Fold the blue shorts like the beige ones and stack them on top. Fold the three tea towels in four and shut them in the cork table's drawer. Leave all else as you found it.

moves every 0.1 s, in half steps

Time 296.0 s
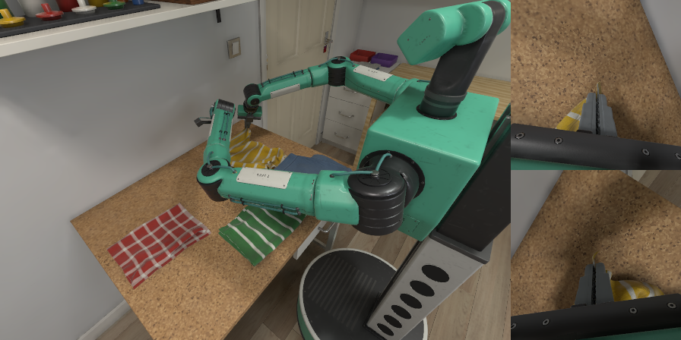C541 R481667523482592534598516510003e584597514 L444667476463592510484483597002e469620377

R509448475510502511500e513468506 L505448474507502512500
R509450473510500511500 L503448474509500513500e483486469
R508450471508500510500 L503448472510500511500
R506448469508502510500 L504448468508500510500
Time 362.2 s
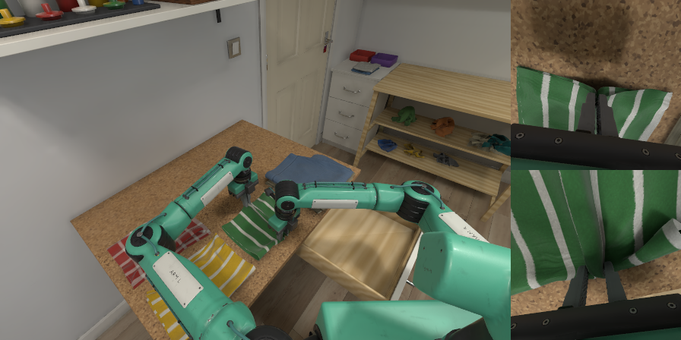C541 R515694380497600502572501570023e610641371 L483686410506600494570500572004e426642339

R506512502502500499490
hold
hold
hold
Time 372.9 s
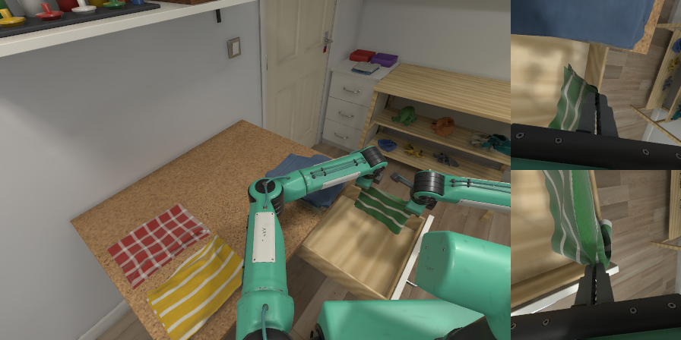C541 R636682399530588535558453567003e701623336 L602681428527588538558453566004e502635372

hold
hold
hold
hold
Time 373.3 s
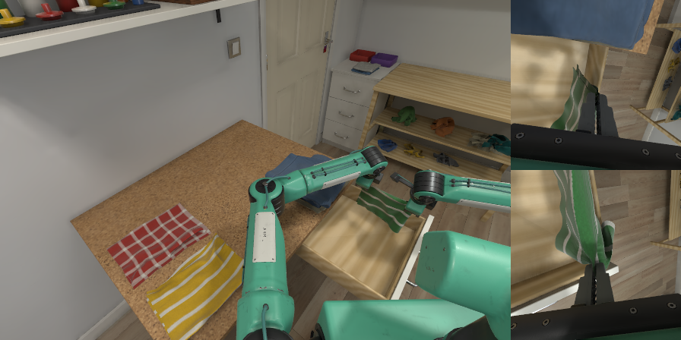C541 R636682399530588535558453567003e701623336 L603681428527588538558453566004e502635372

hold
hold
hold
hold
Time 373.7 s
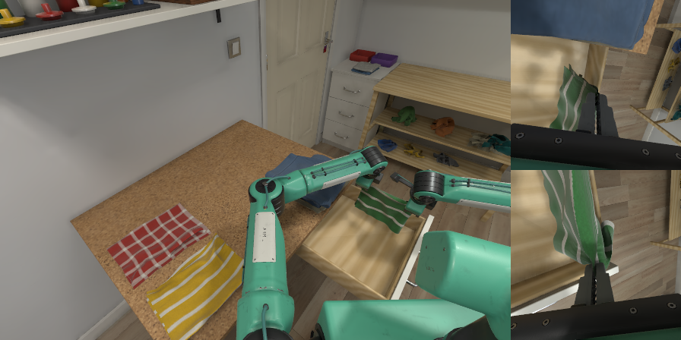C541 R636682399530588535558453567003e701623336 L603681428527588538558453566004e502635372

hold
hold
hold
hold
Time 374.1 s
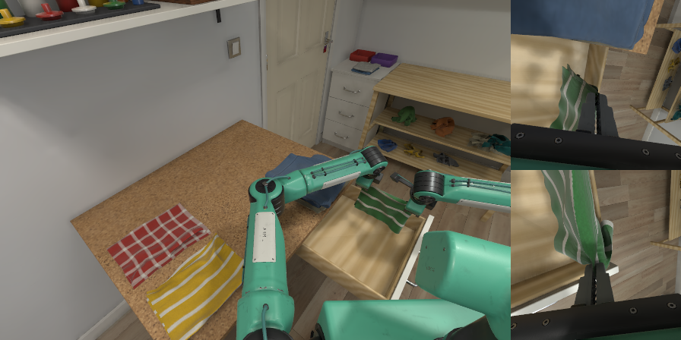C541 R636682399530588535558453567003e701623336 L603681428527588538558453566004e502635372

hold
hold
hold
hold
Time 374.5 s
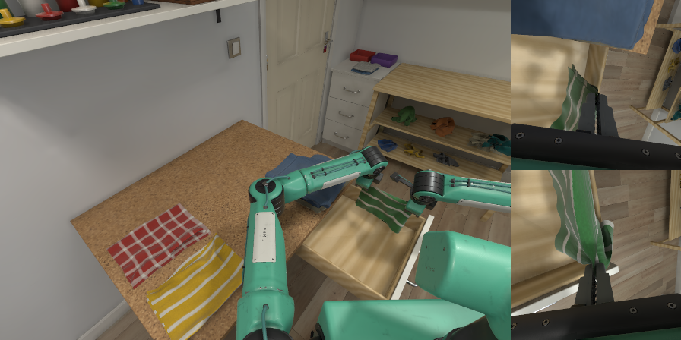C541 R636682399530588535558453567003e701623336 L603681428527588538558453566004e502635372

hold
hold
hold
hold
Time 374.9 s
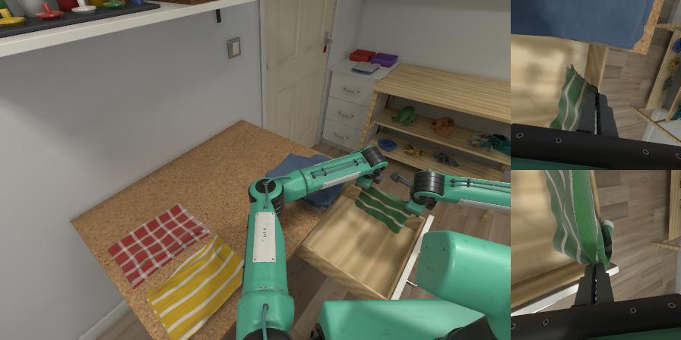C541 R636682399530588535558453567003e701623336 L603681428527588538558453566004e502635372

hold
hold
hold
hold
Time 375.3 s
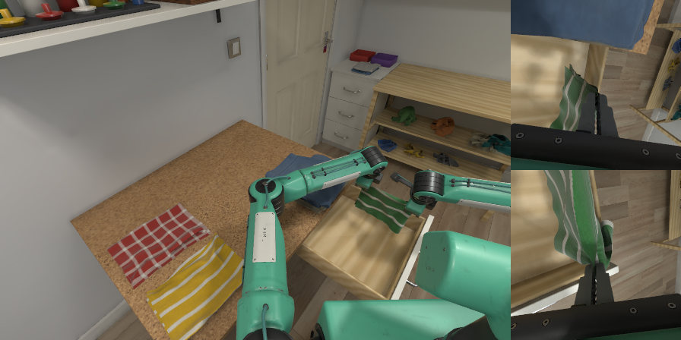C541 R636682399530588535558453567003e701623336 L603681428527588538558453566004e502635372

hold
hold
hold
hold
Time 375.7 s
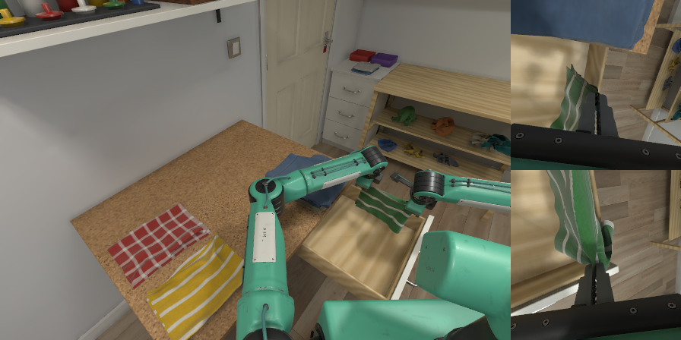C541 R636682399530588535558453567003e701623336 L603681428527588538558453566004e502635372

hold
hold
hold
hold
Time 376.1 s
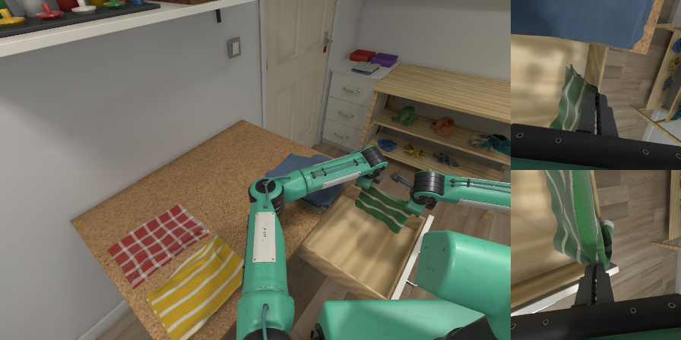C541 R636682399530588535558453567003e701623336 L603681428527588538558453566004e502635372

R499510498501502496500 L497514497501500498500
R497524495499502496500 L495528497
R494530492499502496500 L491532494501500496500
R490526489499502496500 L490528491e482518497
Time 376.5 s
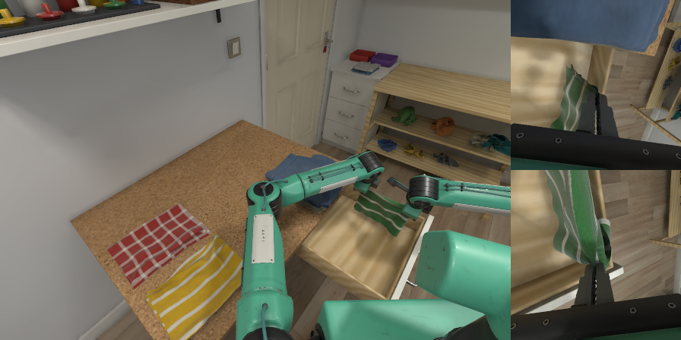C541 R635688398533588535558452566003e700625338 L602687427529588538558452566004e500639372

R488520484499502496500 L487524486503502497500e482512499
R486516482499502496500 L484518483
R481514476499502496500 L481516478501500498500
R478514475499502496500 L477516477
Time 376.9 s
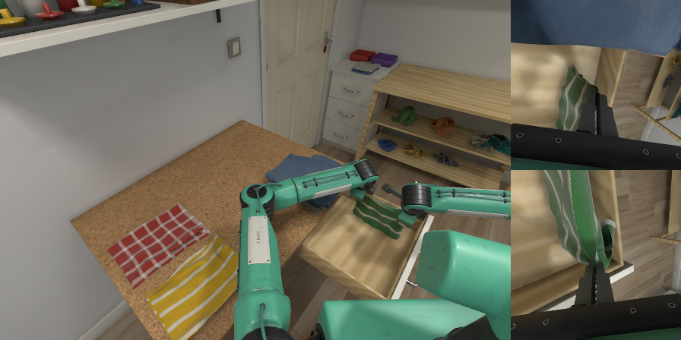C541 R632691395536587534557451566003e697627341 L599691424530587539558451565004e495641371

R478514474 L476516475501500498500
R478514474499502496500 L476516475
R478516474 L478518475501500498500
R478520474 L477522477501500498500
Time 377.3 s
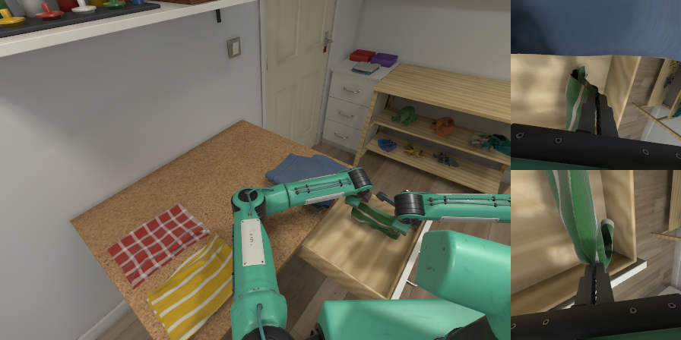C541 R628695390538586533557450565003e694629345 L594695419531587539557450565004e489644371

R479524476e481508516 L478524475
R479524476501502498500 L478524475501500498500
R479524476 L477526477
R479526476501500498500 L477528477501500498500e475514493
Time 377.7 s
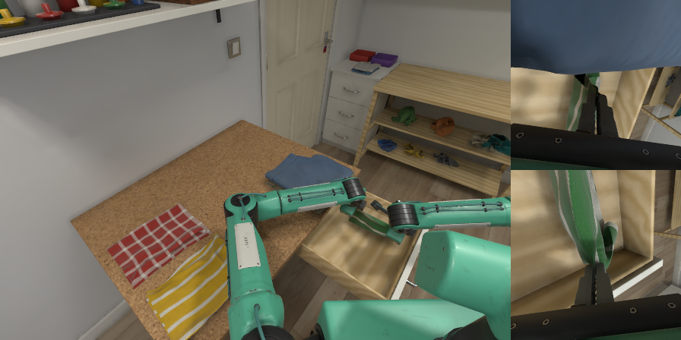C541 R623701385539586533557449565003e690631348 L590701414533586539557449565004e483648369

R480528474 L479526478
R480528474501500498500 L479526478
R481528476 L477528477
R481528476 L477530477
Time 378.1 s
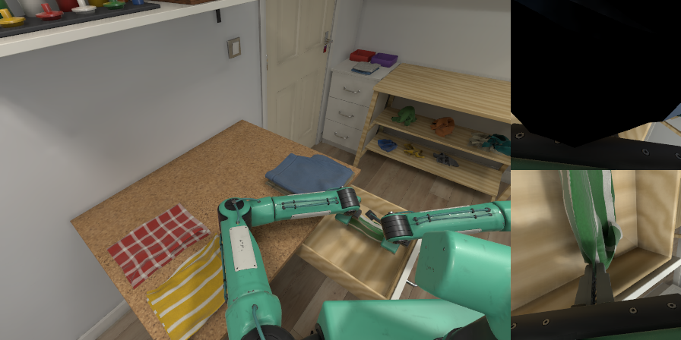C541 R618708380540585533557448564003e686635351 L585708409534586538556449565004e478651368

R481528476 L478528480502500501500
R481528476 L479530478
R481530476 L479530478
R481532476 L480530480e482516491
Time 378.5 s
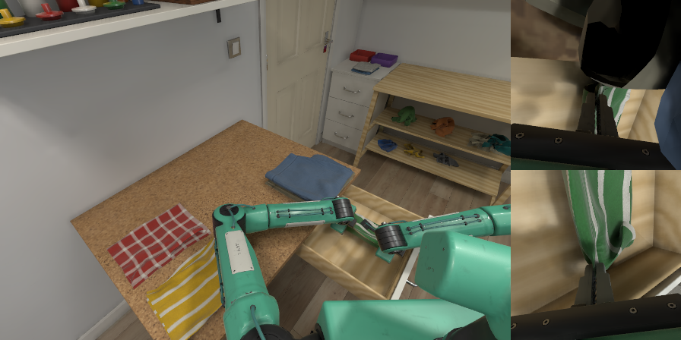C541 R614715375540585533557448564003e683640353 L581714404534586539557449565004e473655365

R481532476 L480532480e482514491
R483528479 L480530482
R489518487 L486518490
hold
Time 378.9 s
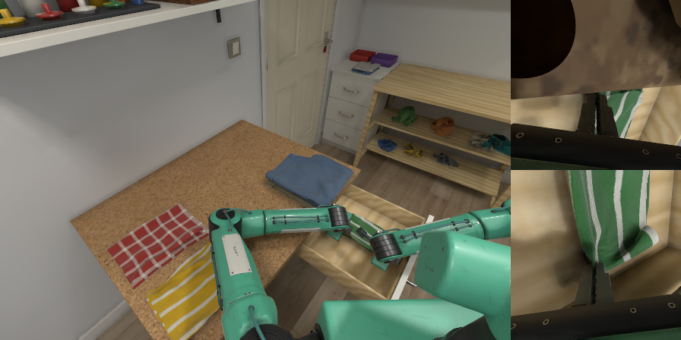C541 R611720372540585533557448564003e679645355 L578720401534586538557449565004e470658364

hold
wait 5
R501502496 L499502498
R500508494 L497506497
R498510493 L495510497
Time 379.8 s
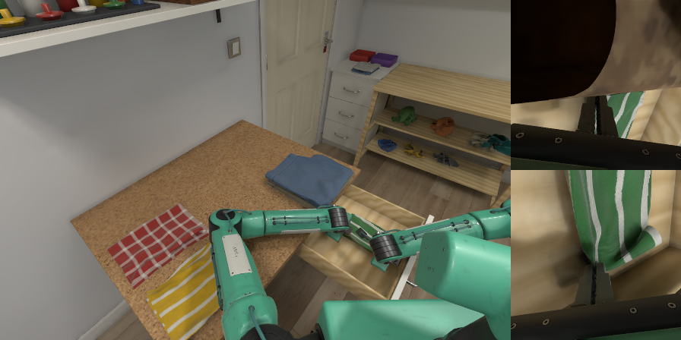C541 R611720372540585533557448564003e678646355 L578720401534586538557449565004e470659363

R497510495 L495510497
R499508496498502499490
R501506496 L498500499
L498498499
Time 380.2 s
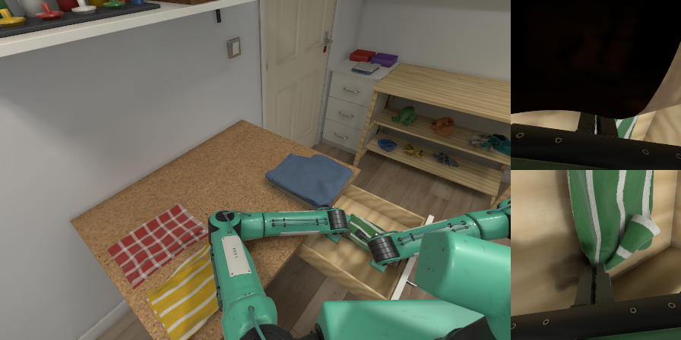C541 R611721371541585534556447564003e677647356 L578722400534586539557449565004e470660363

R501506496498500501500
hold
hold
R506504502498500501510 L505498505500500500510
R511504507498500501518e512492495 L508496510500500500517
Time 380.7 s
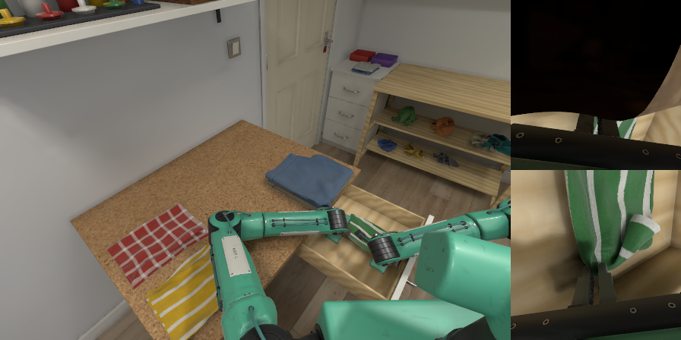C541 R611722371541585534556448564014e677647356 L578722400534586538557449565014e470660363

R510498509e509488496 L508494508
R507494506499500502511 L507492504502500501511
R501492502 L504492501
R499492498500500500500 L500490500
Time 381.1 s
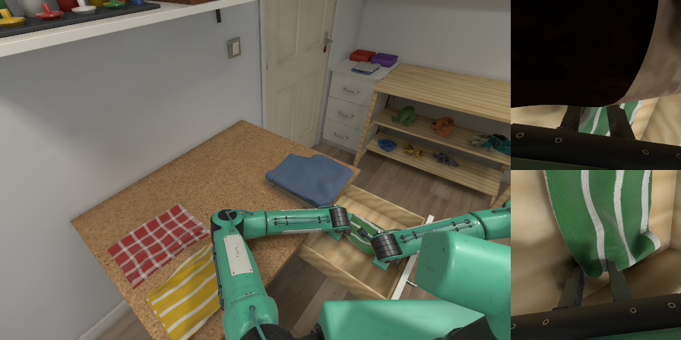C541 R613721373540586533557449565032e679645355 L579721402533586539557449564032e471659364

R493482496 L493482494
R486474490 L489474487501500498503
R483464485 L486464482e484480500
R482458483500500500503 L484458481498500501500e485472502
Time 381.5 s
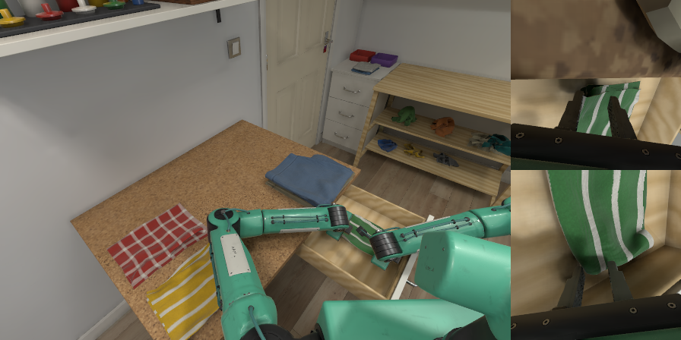C541 R610716371540585533556449565032e678643356 L578716400534585539556448564035e469657364

R483454485494500507500 L484454483494500507500e496464507
R485450486490500514500 L486450484488500513500
R488446484487498517500 L490444483485500517500
R490440485487498517500 L490440483485498517503
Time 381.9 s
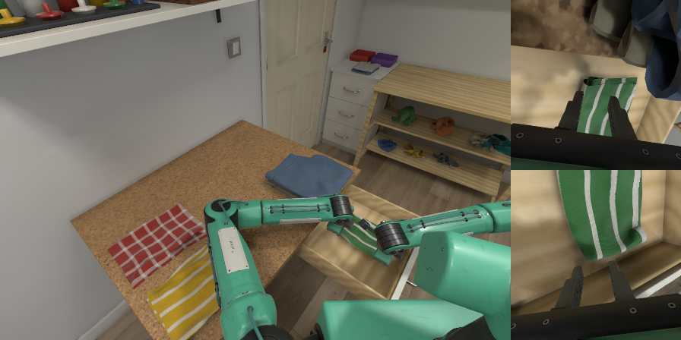C541 R607706368533590528560458568035e681639355 L575706397527591533560458568035e469648366

R489434487487498517500 L488434484485498517500
R490428485487498517504 L488426484485500517500e518446511
R490422485487498517500 L491420485486500515500e524442510
R491418485487500517500 L491416485486498515500e522440510
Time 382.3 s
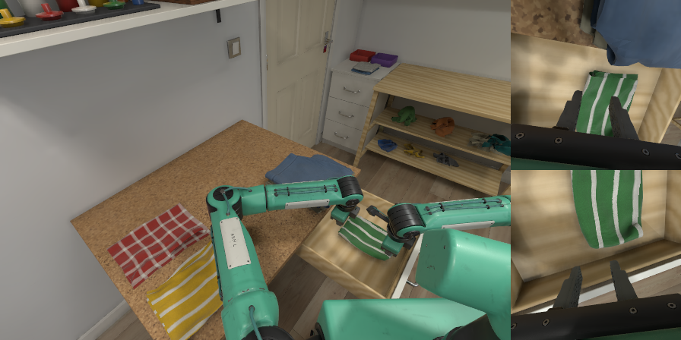C541 R605693366521596520563471572039e687631350 L572693394517596524563471572038e473636368

R495412488485500517500e516488488 L491412487485500517500e527442509
R497414489488498515500e522462479 L494412490486500515503e530446504
R498442493493498511500e512460485 L497440495491500510500
L497478495497500503500
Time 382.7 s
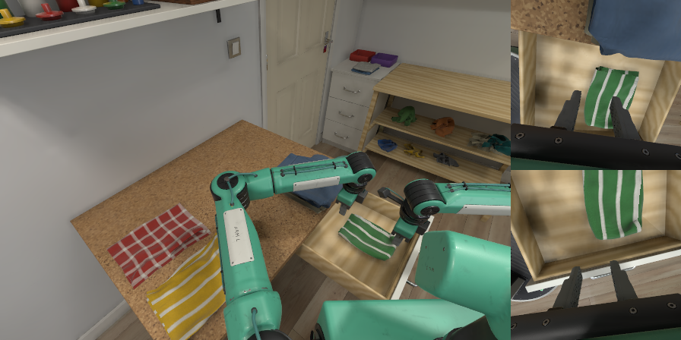C541 R605675364510599512565485574039e692624346 L571675393506599514565485574041e478625369

hold
hold
hold
R499498498
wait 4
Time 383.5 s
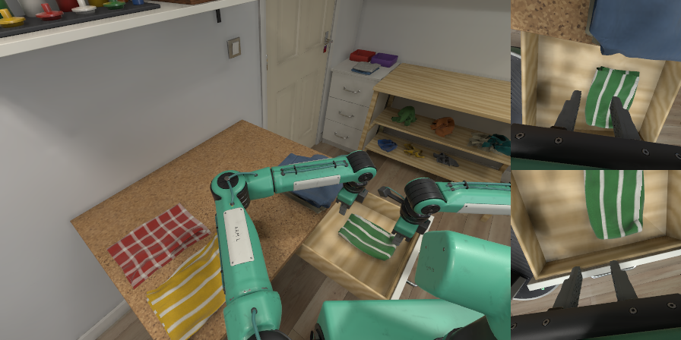C541 R604674363509599511565486575039e692624346 L571674393505599514565486574041e478625369

L494498498
R496500499
hold
hold
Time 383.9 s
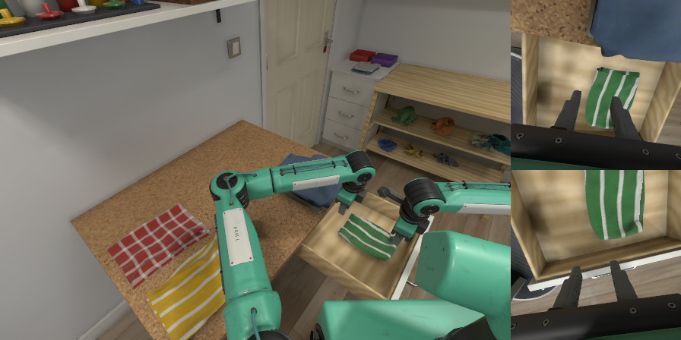C541 R604674364509599511565486575039e691624346 L571674393505599514565486574041e477625369

hold
B500500501
B500500509
B500500523
B500500539
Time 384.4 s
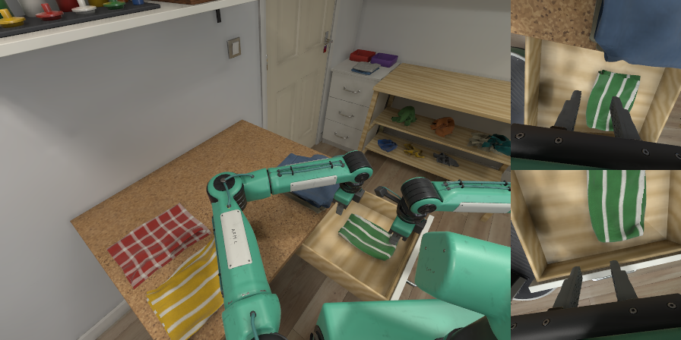C541 R601675365508599511563486577039e689624350 L567674393505599514563486576041e474625366

B500500553
B500500563
B500500568
B500500569
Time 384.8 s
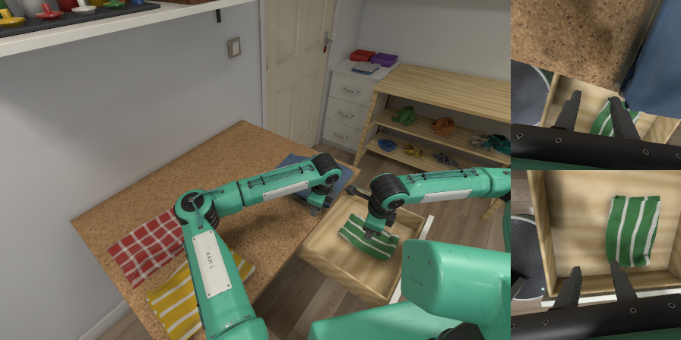C541 R583675369507599512550486585039e669624371 L545674392503599515551486585041e455625349

B500500566
B500500559
B500500548
B500500534
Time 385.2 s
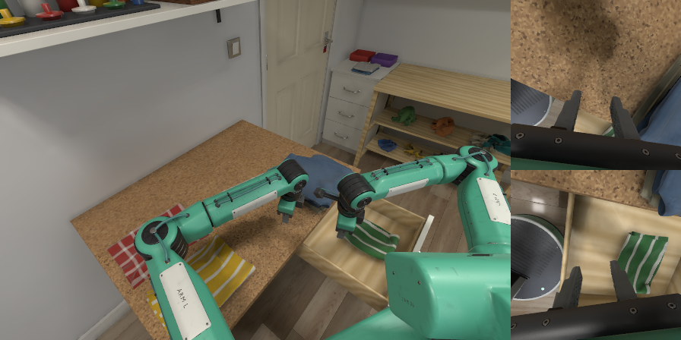C541 R560674371504599513532486594039e647624388 L518674385500599515532486594041e440625328

B500500517
R502498499
hold
hold
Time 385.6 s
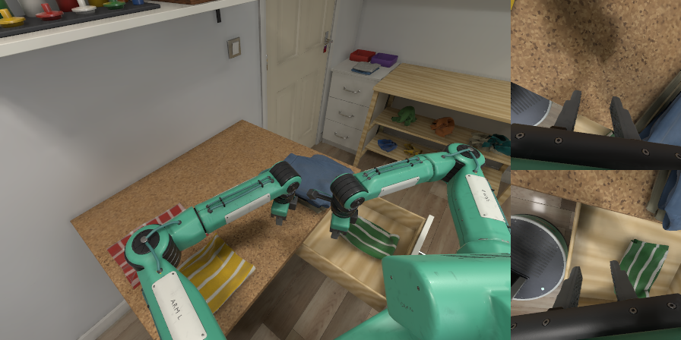C541 R557674371504599513529486595039e643624391 L514674384499599515530486594041e438625325

hold
R468500481500504500503 L470500488498504499500
R436502467498508501506 L444504477495508497500
R418502458498510501500 L427506472495510495500
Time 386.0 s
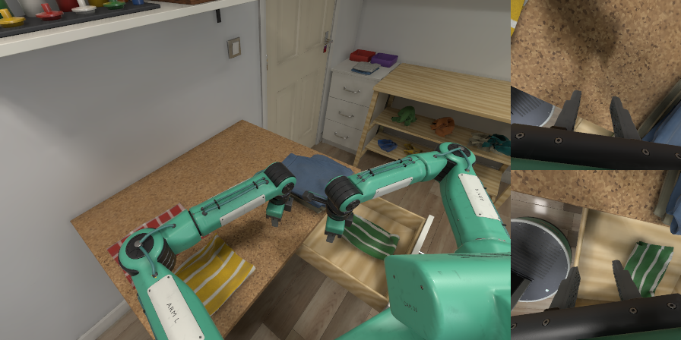C541 R550675368504599513532487594045e635624393 L509675382500599513532488594041e433626321

R420502458497510503503 L429504473495512497503
R426502460497510503500 L433504472494512498500
R428502460497510503500e410496505 L435504472494510498500e456506453
R424502459499510504500 L432504474495510497500e456504449
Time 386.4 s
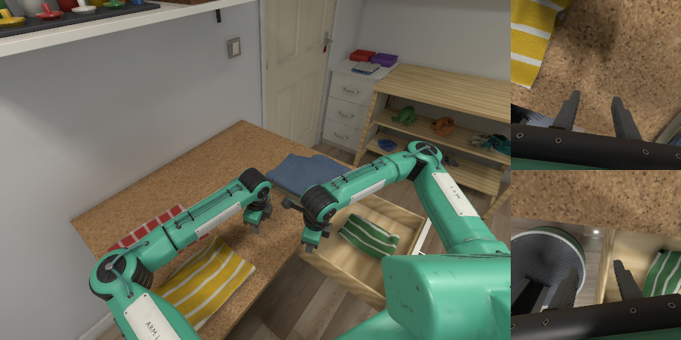C541 R534676359503599510539490591048e615624396 L494676376504600509540490591044e423628311

R423502461499510504505 L432504474493510496500
R423504461497510503500 L433506472493510496500
R425504462497510503503 L432506474494510498500
R426502460497510503500 L434504474494510498500
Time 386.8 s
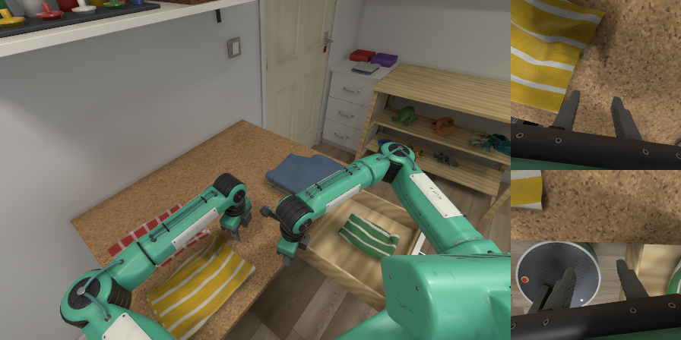C541 R519677352502600509546491589056e596624394 L481677372507600505546493589044e414630300

R426502460497510503500 L435504472495510497503
R425502462497510503500 L435504472495510497500
R425502462499510504505 L434504474495510497500e476502457
R425502462499510504500 L434504474494512498500e480498459
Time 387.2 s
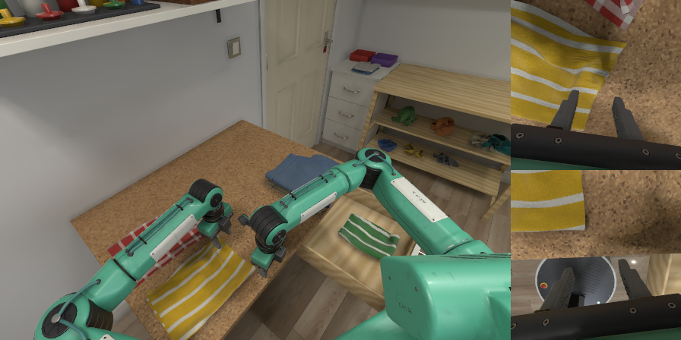C541 R500677342501600506553494584061e578625390 L464679365510600500553495585047e408632289

R428504460497510503503 L434502474494510498500
R428502460497510503500 L434502474493510496500
R425502462497510503503e429502463 L434504474493510496503
R425502462499510504500e435498462 L434504474494510498500
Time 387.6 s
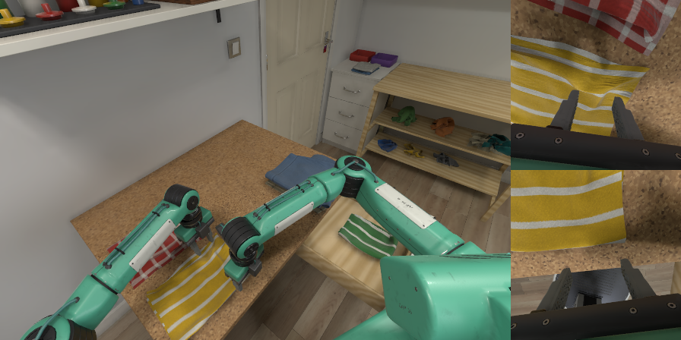C541 R484678334500600504560497580067e562626382 L449680360512599494559498580050e404632280

R425502462499510504500 L437504473494510498500
R427502462497510503500 L437504473495510497500
R431502463497508503500 L440502476495510497500
R459500477499506504500 L462502486
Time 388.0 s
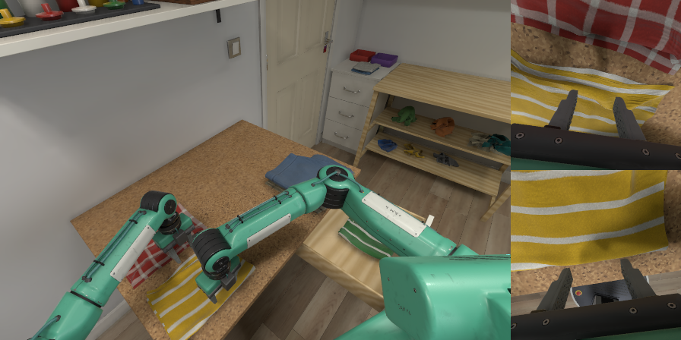C541 R469679327499600503565499576067e549627373 L437681355514599490565499576050e402633272

R487498493499502502503 L489498495
R504496501499500502500
hold
hold
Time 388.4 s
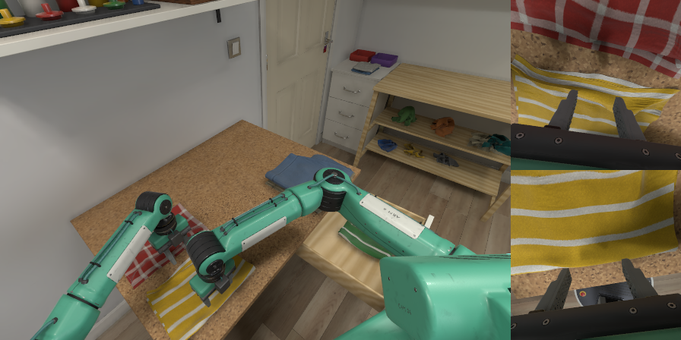C541 R466679325498600502566500575070e547627372 L434681354514598489566500575050e402634271

hold
hold
hold
R506498502 L504498499
hold
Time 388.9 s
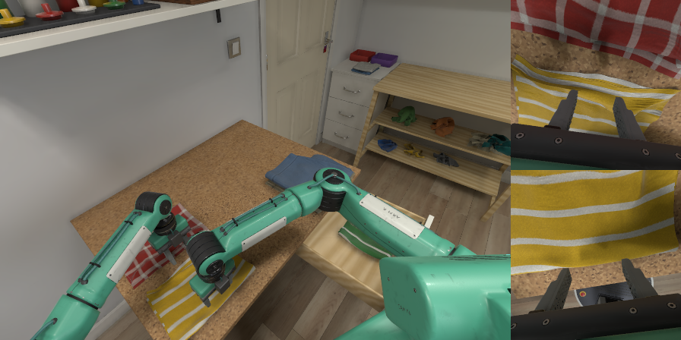C541 R466679325498600502566500575070e548627372 L434681354514598489566500575050e402634271

L504496499
hold
hold
R497510495 L500522500497498497500e501502504
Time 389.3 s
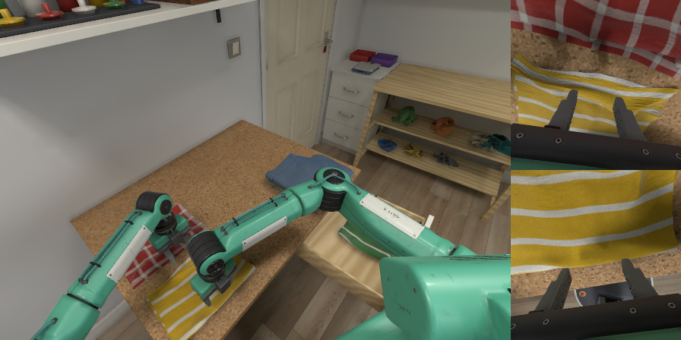C541 R466679325498600502566500575070e548627372 L434681354514598489566500575050e402633271

R491520494 L496546499495494495503
R491524494 L496548499493492494500
R495518495 L499538498495492495500
R501514498 L501528496497496495500
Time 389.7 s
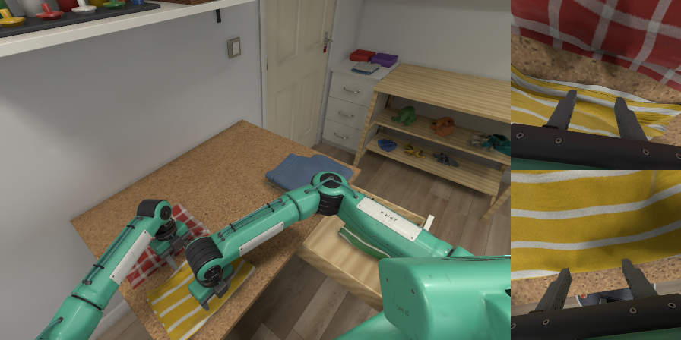C541 R464683324498600502566500575070e546630371 L433690354518597486562500578053e402636272

R502510499e500502500 L503520497
R502508499 L504514499
R502506499 L505510497
R502506501 L505508495
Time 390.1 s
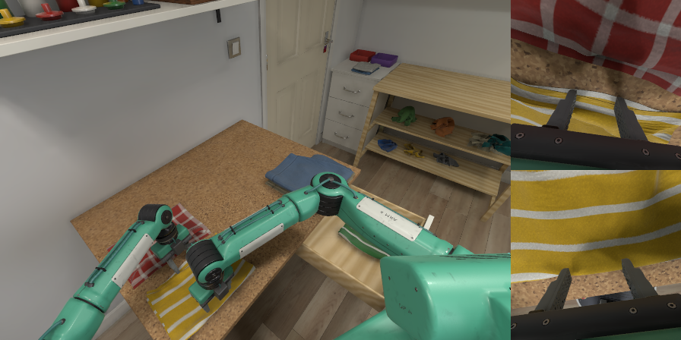C541 R464686324498600502566500575070e546630371 L433695354520597485562500579053e402637272

R502502501 L506506493499500502497
hold
hold
hold
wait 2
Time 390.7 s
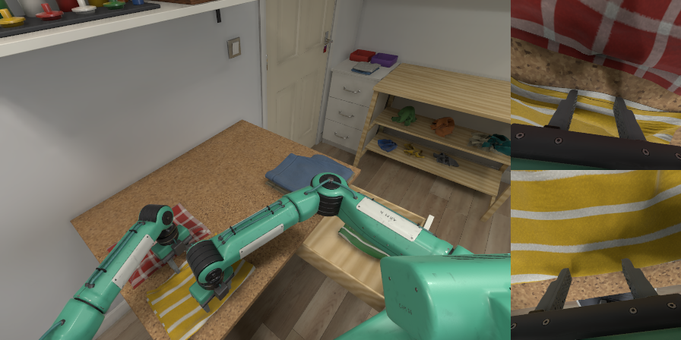C541 R464687324498600502566500575070e546631371 L433695353519597486562500579050e402637271

L505506495499500498492
hold
hold
hold
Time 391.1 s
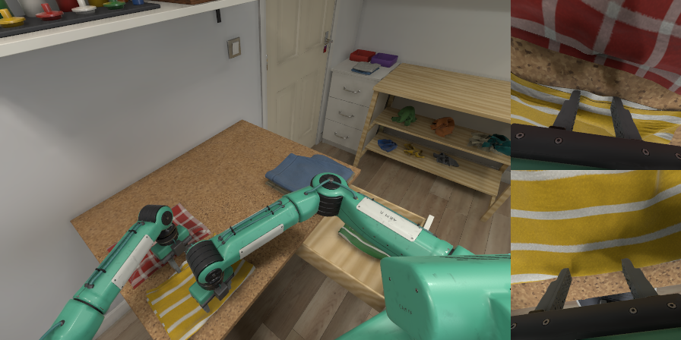C541 R464687324498600502566500575070e546631371 L433695353519597485562500579043e402638271

L507506498500500500490
L505506497500500500490
L504506499500500500503
hold
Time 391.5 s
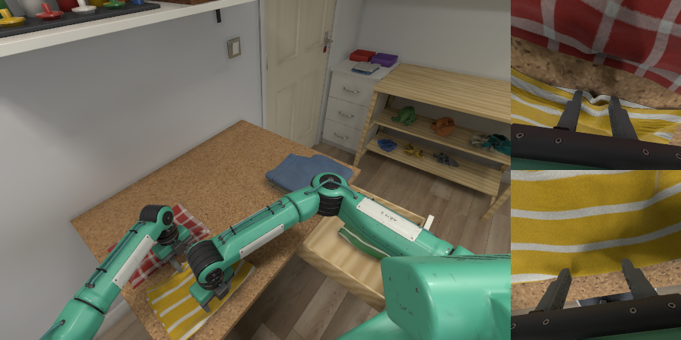C541 R464687324498600502566500575070e546631371 L434695353518597486562500579036e402638271

L505506497499500498490
L505506497499500498490
hold
L504506499
L504506499500500500490
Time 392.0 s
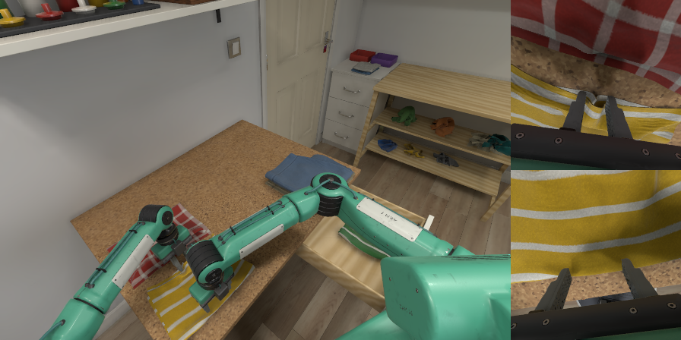C541 R464687324498600502566500575070e546631371 L434695353519597485562500579027e402638271

L504506499500500500490
hold
hold
L504506499501500498492
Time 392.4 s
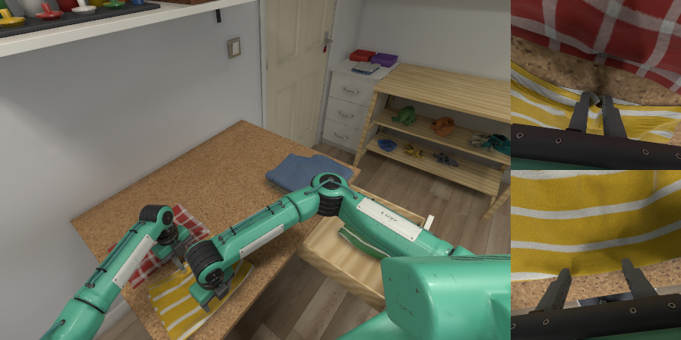C541 R464687324498600502566500575070e546631371 L433695353519597485562501579018e402638272

hold
hold
hold
L504506499500500500494
L504506499500500500494
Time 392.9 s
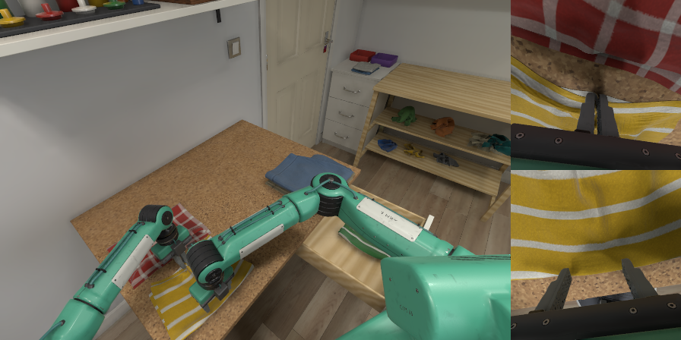C541 R464687324498600502566500575070e546631371 L433695353519597485562500579005e402638271

hold
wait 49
L504494501504500501500
L504482499505502503500
L502470499505502505500
